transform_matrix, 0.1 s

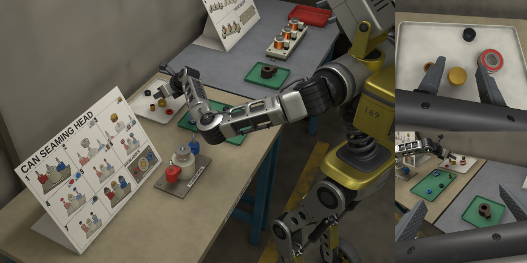R 373 -266 323, 50 80 -34, 86 -50 9, 110. L 656 316 63, 73 10 -68, 14 -99 0, 47. Base. Camera -478 1060 1004, 59 -48 -65, -64 -77 -1
right matrix: 0.098 0.861 0.498 0.373 0.341 -0.499 0.796 -0.266 0.935 0.092 -0.343 0.323; gripper: 0.110
left matrix: 0.670 0.141 0.729 0.656 0.095 -0.990 0.105 0.316 0.736 -0.001 -0.676 0.063; gripper: 0.047
base: 0.000 0.000 0.000

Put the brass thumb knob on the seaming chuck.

right matrix: 0.098 0.862 0.498 0.373 0.341 -0.499 0.796 -0.266 0.935 0.092 -0.343 0.323
left matrix: 0.671 0.141 0.728 0.656 0.094 -0.990 0.105 0.316 0.736 -0.002 -0.677 0.040; gripper: 0.041
